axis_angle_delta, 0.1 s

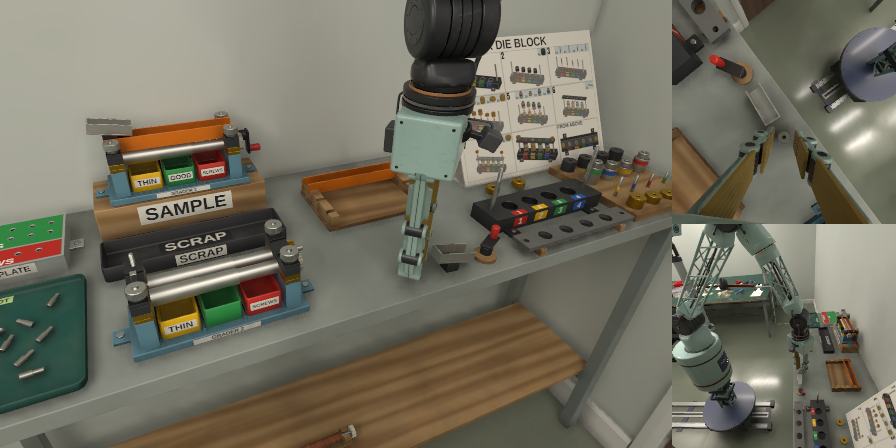R 694 -138 39, -1 0 -100, -71 71 1, 37. Base. Camera 235 219 472, 75 -36 -56, -42 -91 3

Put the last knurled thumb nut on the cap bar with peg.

position: 0.0 0.0 -0.7; rotation: -0.26 -0.90 -0.35 0.3
base: 0.0 0.0 0.0
